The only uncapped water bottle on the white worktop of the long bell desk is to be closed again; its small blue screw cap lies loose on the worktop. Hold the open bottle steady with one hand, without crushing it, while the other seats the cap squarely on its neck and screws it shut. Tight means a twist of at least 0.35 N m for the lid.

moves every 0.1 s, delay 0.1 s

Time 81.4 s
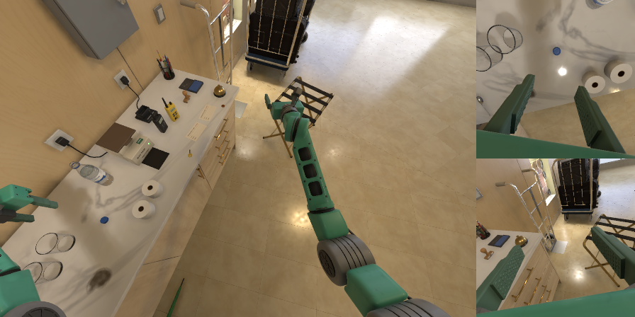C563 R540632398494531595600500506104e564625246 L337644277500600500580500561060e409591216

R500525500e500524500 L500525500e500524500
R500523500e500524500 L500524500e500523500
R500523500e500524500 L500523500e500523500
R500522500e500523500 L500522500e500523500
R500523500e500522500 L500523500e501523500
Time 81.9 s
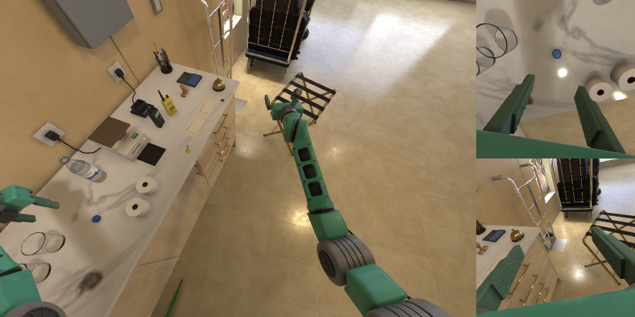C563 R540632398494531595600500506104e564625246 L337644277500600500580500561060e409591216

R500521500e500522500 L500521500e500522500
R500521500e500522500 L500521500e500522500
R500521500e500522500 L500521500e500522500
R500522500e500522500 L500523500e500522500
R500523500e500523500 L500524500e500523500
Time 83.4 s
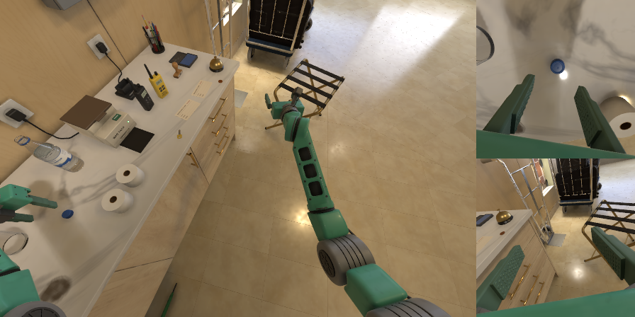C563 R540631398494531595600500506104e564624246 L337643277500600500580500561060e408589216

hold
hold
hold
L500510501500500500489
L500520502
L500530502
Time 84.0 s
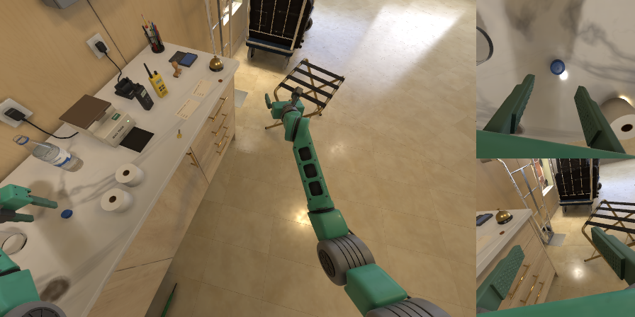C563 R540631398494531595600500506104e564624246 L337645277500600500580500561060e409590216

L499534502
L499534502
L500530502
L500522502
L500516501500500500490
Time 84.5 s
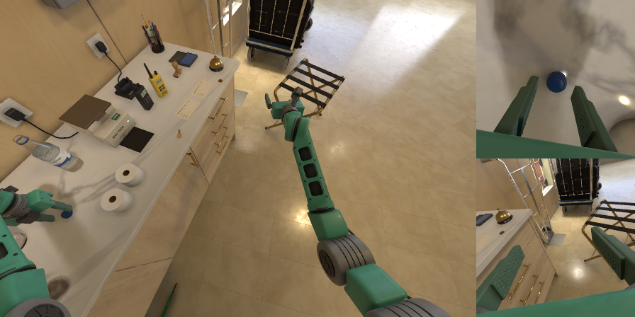C563 R540631398494531595600500506104e564624246 L337662278500600500580500561049e408591217

L499508501
L499505501
hold
L501501500500500500460
L500501499500500500461
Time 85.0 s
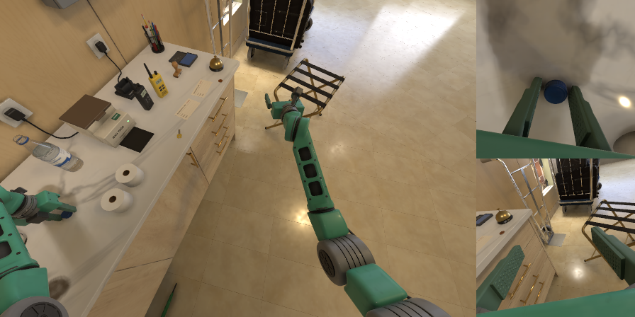C563 R540631398494531595600500506104e564624246 L336665278500600500580500561037e408590217

hold
hold
hold
hold
L501499500
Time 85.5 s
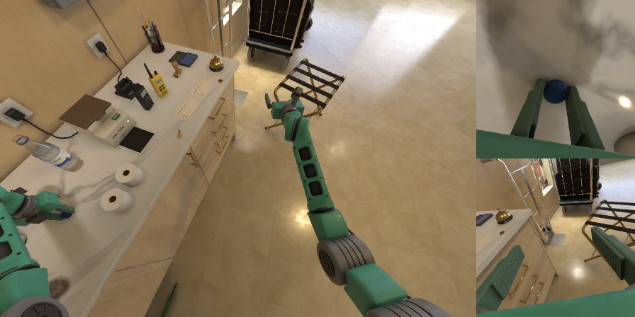C563 R540631398494531595600500506104e564624246 L336665278500600500580500561031e407590217

L501491500
L501481501
L502470503501499501500
L507464507503497501500
L515463514506492501500
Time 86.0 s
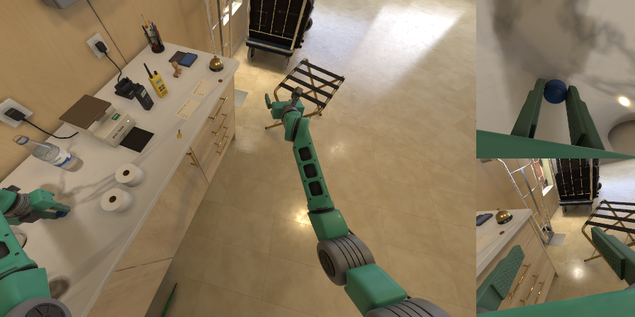C563 R540631398494531595600500506104e564624246 L338654280499600502578500562030e410593216

L522466521509488501500
L528472527511486502500
L532477532512486502500
L533482532512486500500
L533482533512486500500
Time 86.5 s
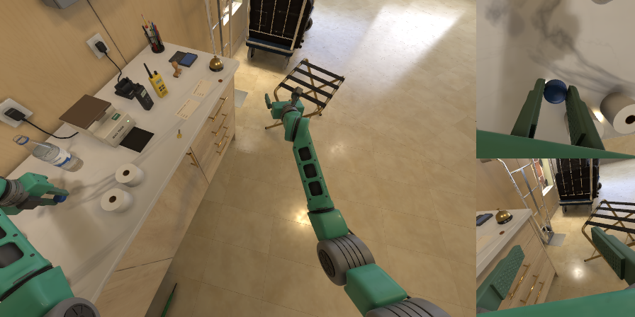C563 R540631398494531595600500506104e564624246 L351640292494598518564490577030e420602215

L534482533513486500500
L535482533513486499500
L534482533513486498500
L533481534513487498500
L534481533513487498500
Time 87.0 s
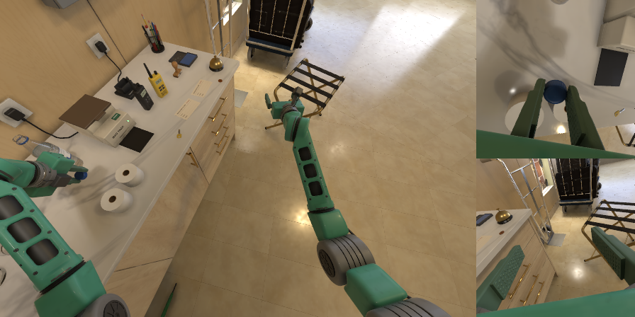C563 R540631398494531595600500506104e564624246 L368631310488592538542470586030e429608215

L535482532514487497500
L534482532514488496500
L534481533514488496500
L534480533514488496500
L534481532514488495500
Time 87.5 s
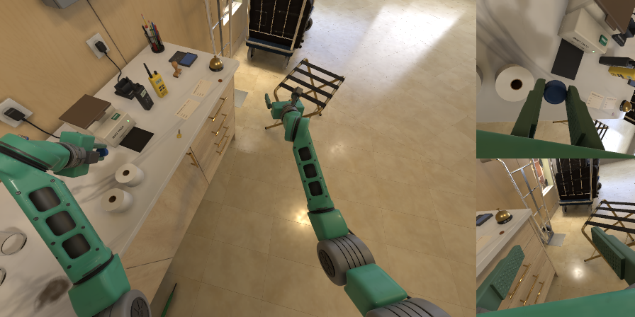C563 R540631398494531595600500506104e564624246 L386620327482581556520448583030e438611217

L533482530514490494500
L530482528513491495500
L526484525511492495500
L522487521510493496500
L517490516508495497500
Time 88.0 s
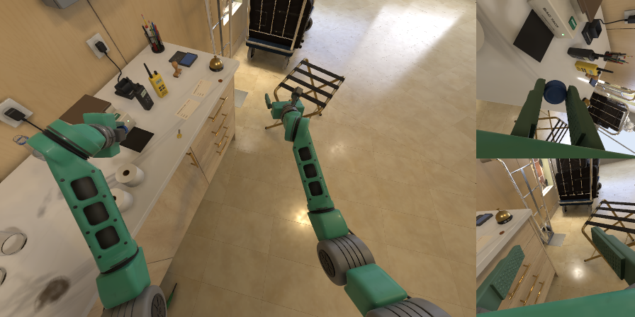C563 R540631398494531595600500506104e564624246 L403611343477568570499428569030e445612219

L512493511506497498500
L507495506503498498500
L502498502501499499500
hold
hold
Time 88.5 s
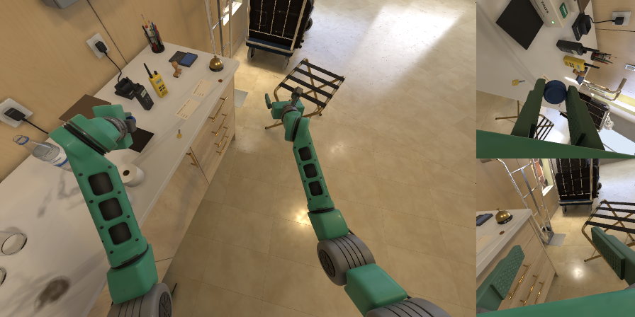C563 R540631398494531595600500506104e564624246 L406609346477564573495424565030e447612220

hold
B500500505
B500499513
B501498522
B501497531
B501496539
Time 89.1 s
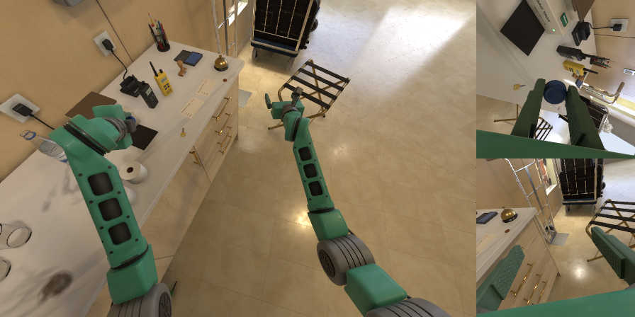C563 R540631398494531595600500506104e563624247 L406609346477564573495424565030e446612219

B501495547
B501494554
B501494562
B502493568
B502493572
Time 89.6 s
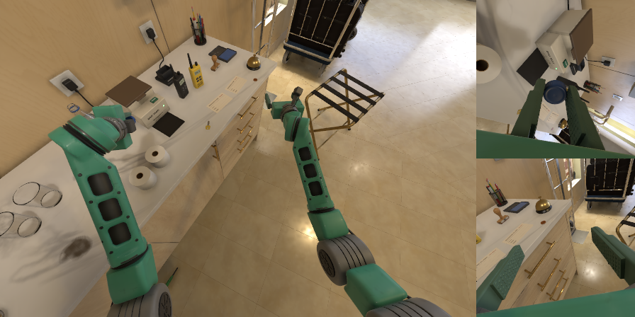C563 R540631398494531595600500506104e563624248 L406609346477564573495424565030e446612218

B502493576
B502493579
B503492582
B503492583
B502492583
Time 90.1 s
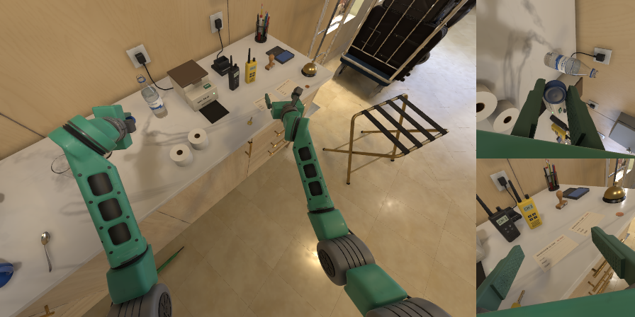C563 R540631398494531595600500506104e562624248 L406609346477564573495424565030e446612218

B502492582
B502492579
B502492577
B502493572
B502493568
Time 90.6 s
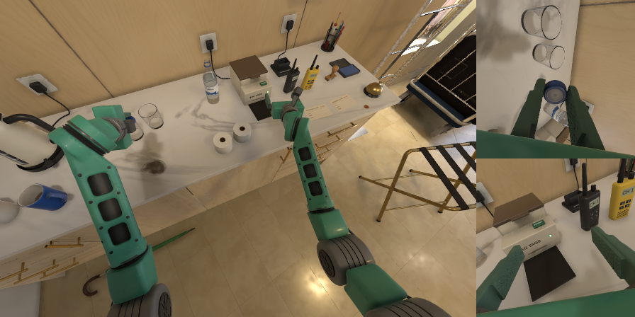C563 R540631398494531595600500506104e563624248 L406609346477564573495424565030e446612218

B502494562
R500500500 B501495555
B501495547
B501496540
B501497532
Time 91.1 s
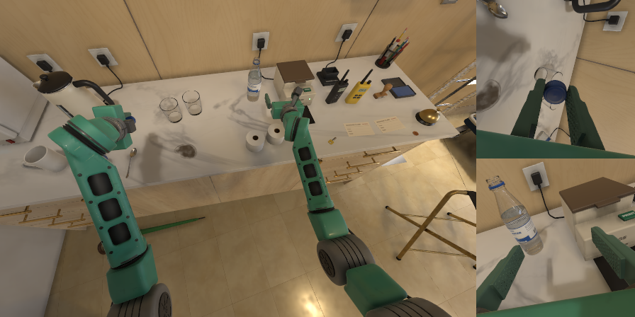C563 R540631398494531595600500506104e563624247 L406609346477564573495424565030e446612219

B501498523
B500499514
hold
hold
hold
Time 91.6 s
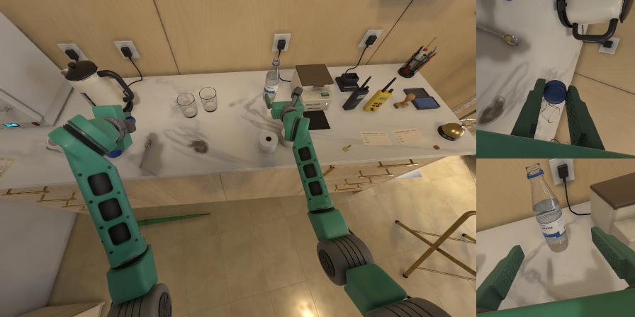C563 R540631398494531595600500506104e564624246 L406609346477564573495424565030e446612220

hold
hold
R500500501
R499502507
R498504516
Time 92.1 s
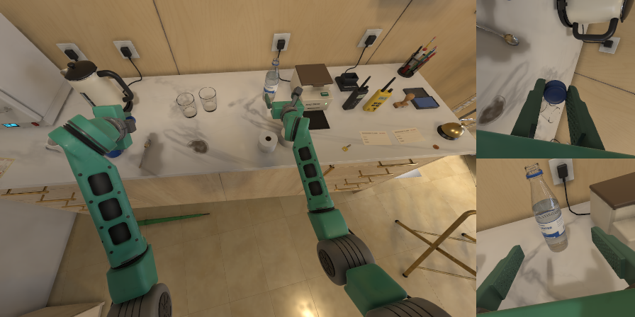C563 R540631399494531595600500506104e564623248 L406609346477564573495424565030e446612220

R496507525
R495508532
R495509536
R495510538
R494511537
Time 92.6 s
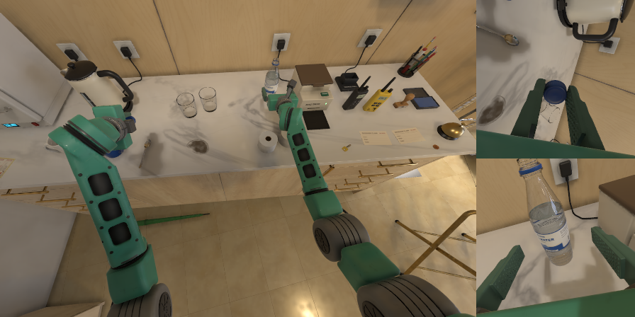C563 R537636418494531595600500506104e561616263 L406609346476564573495424565030e446612220

R495510535
R496508531
R497507526500500500472
R497505519
R498504512
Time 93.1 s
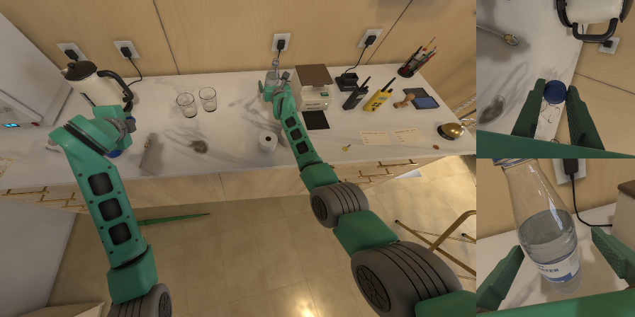C563 R535639431494531595600500507104e557604279 L406609346476564573495424565030e446612220

R498503506
hold
hold
R500500499500500500467
hold
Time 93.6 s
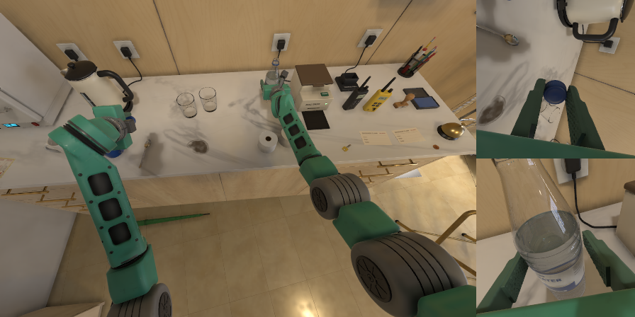C563 R534640432494531595600500507068e557602281 L406609346477564573495424565030e446612220

hold
hold
hold
hold
L501500500
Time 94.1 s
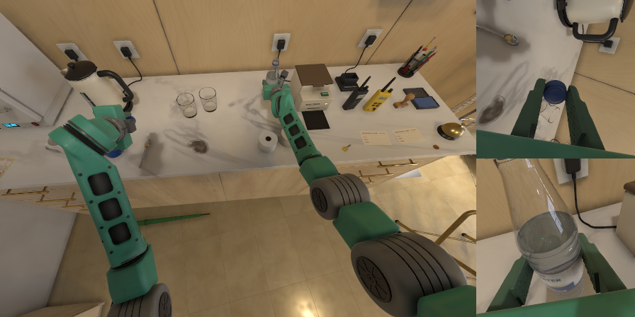C563 R534640432494531595600500507058e557602281 L406609346477564573495424565030e446612220

R499497497 L508500499498499498500
R496494492 L516500499496497496500
R492490486 L527500499493496493500
R489488481 L534500498491494491500
R485490474 L542499498490493490500
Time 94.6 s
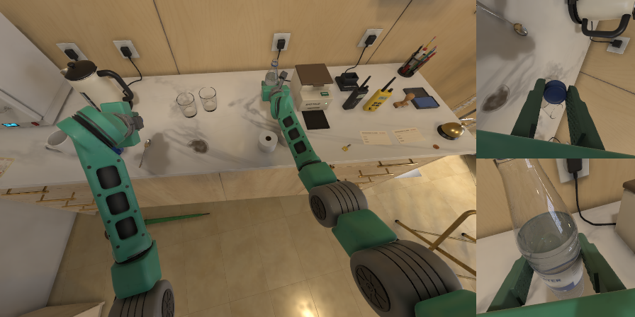C563 R532638427494531595600500506058e557607275 L417609345479572566485431571030e449609224

R481495467 L546500497489492489500
R479499462 L548500496488491489500
R476499459 L549499497487490489500
R476498458 L548498497487490490500
R476498457 L548498497487490490500
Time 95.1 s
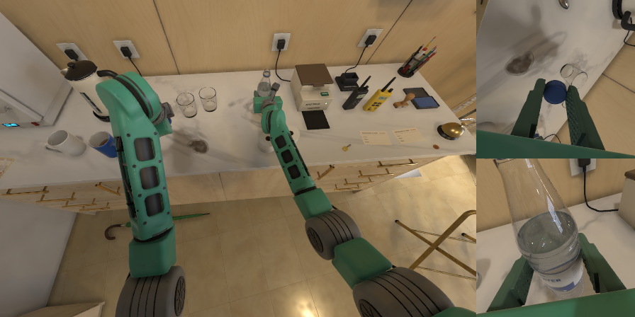C563 R520637406494531595600500507058e556619257 L442609344485588545460453579030e457599233

R476498457 L548498496487490491500
R475499457 L549498496487490491500
R475499458 L548498496488490492500
R476499458 L547497496487489493500
R476499457 L546497496487489494500
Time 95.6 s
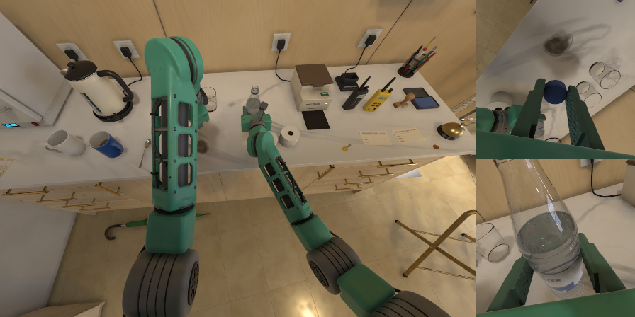C563 R508637383494531595600500506058e558626240 L467608341493598521440479577030e466584242

R476499457 L543496497489490494500
R475499457 L537498497490492495500
R476499459 L531498498491493496500
R478499463 L525498498493495497500
R480499467 L518498499496493498500
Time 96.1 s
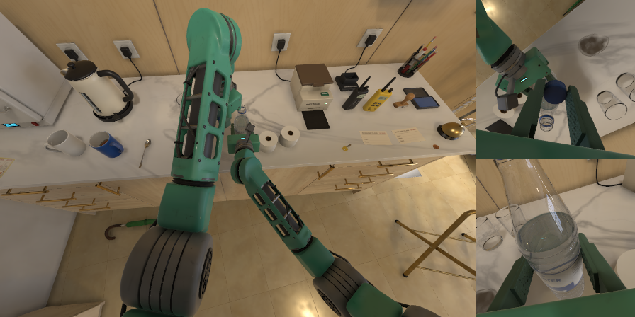C563 R496637361494531595600500506058e561629229 L486606340499600502428498569030e473568248

R482501471 L510499499498480498500
R485503475 L503500500499464499500
R488504480 L499500501500456500500
R490505484 L499500501500455500500
R493505489 L500499501501456500500
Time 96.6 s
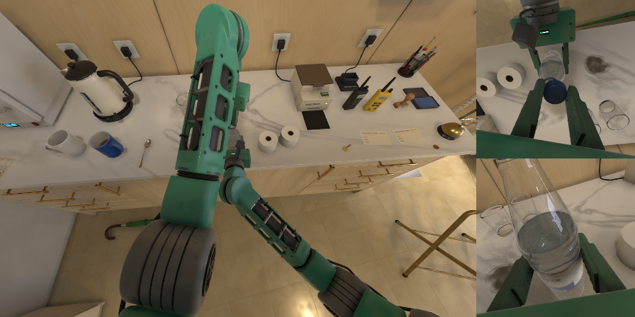C563 R489639348494531595600500506058e563630225 L488606340500600500401500516030e474567249

R495503493 L500500501500459500500
L500500500500473500500
R499500499
hold
hold
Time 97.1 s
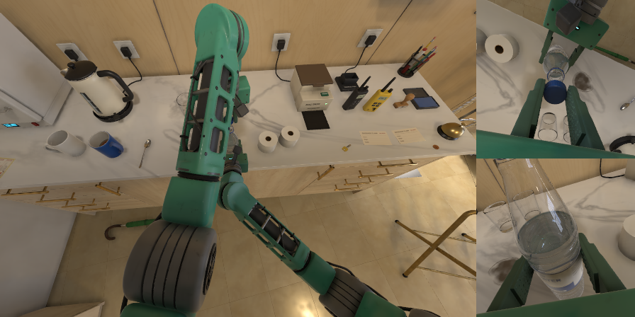C563 R488640346494531595600500507058e563630224 L488606340500600500403500477030e474568249

L501505498
L502510495
R500500500 L501513496
L500510499
L500508501
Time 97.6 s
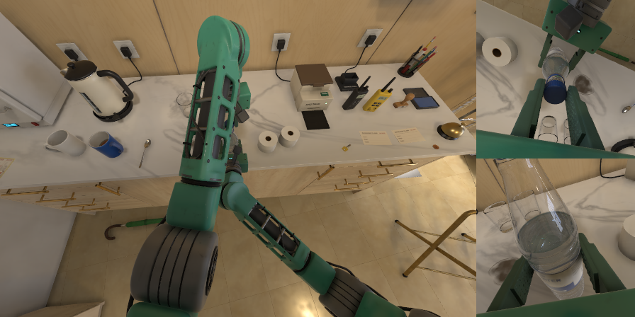C563 R488640346494531595600500507058e563630224 L489610338500600500403500477030e474573248

L500508500
L500508500
L500507500
L500505500
L500504500500501500500
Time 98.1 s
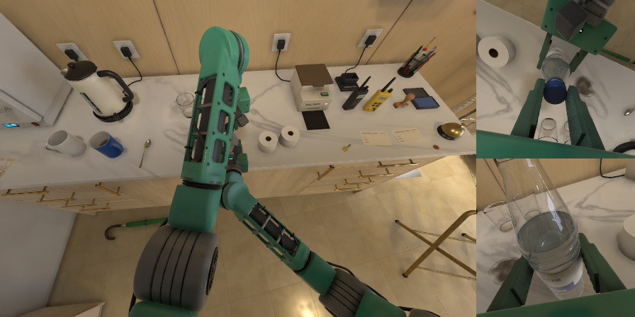C563 R488640346494531595600500507058e563630224 L489613339500600500403500477030e474575248

L500505499500509500500
L500505499500521500500
L499505499500537500500
L499505499499549500500
L499504499500555500500
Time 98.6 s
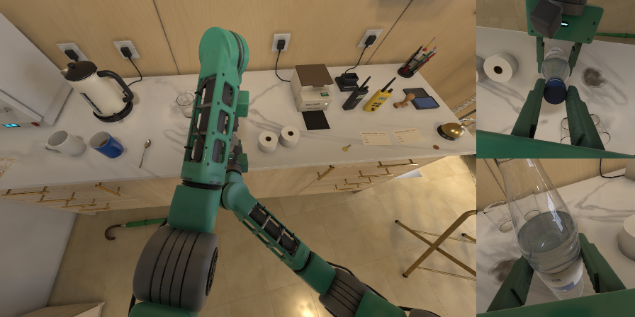C563 R488640346494531595600500506058e563630224 L488614339500600500403500524030e474574248

L499504500500557500500
L499504500500558500500
L499504501500557500500
L500504500500557500500
L500504501500557500500
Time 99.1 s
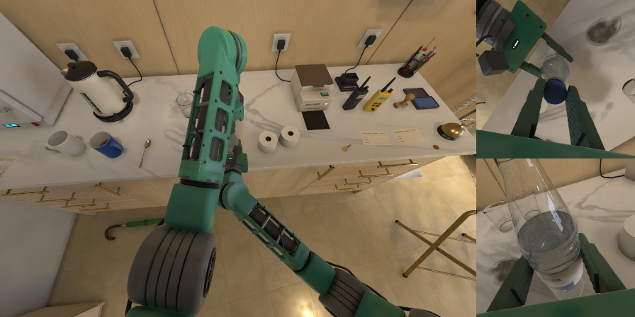C563 R488640346494531595600500506058e563630224 L488614339500600500470500595030e474571248

L501504501500558500500
L501504501500557500500
L501503500500558500500
L502503500500558500500
L502503500500557500500
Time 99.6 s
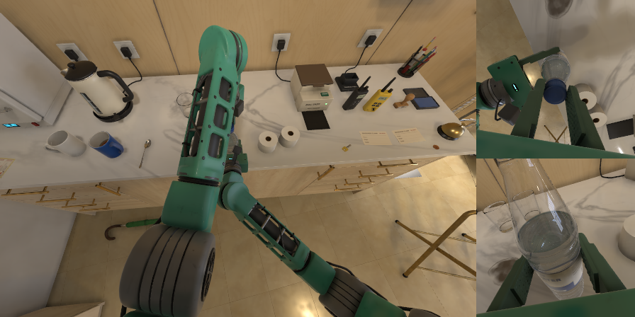C563 R488640346494531595600500506058e563630224 L488614340500600500567500574030e474567248

L502503500500557499500
L502503500500557499500
R500500500500500500490 L502503500500557499500
L503503499500558500500e501497500
L503502499500558500500
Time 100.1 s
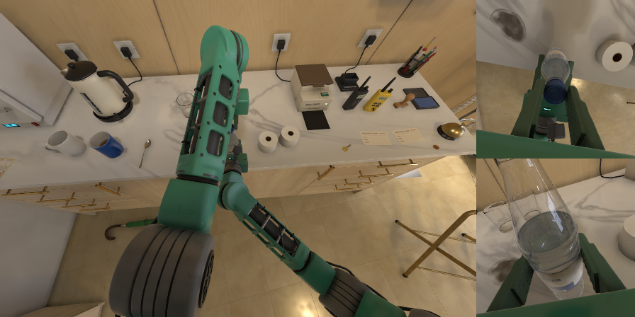C563 R488640346494531595600500506058e563630224 L488614340499600500598501482030e474563247

L502502498500557499500e500502498
L502502498499557499500e500503498
L502502498499554499500
Re500499500 L502502498499549500500e500504500
R500500499500500500504 L501502498500543500500
